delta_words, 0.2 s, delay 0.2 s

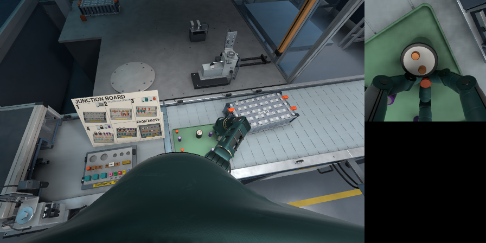R 221 833 379, 0 100 0, 64 0 -77, 12, tips 0 -14 152, 13 7 152, -13 7 151. Base. Camera 855, 0 87 50, 100 0 0

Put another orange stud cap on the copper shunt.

R left 4 up 46 ccw 1 close 12t500509496i488492493m512493493 B500500500
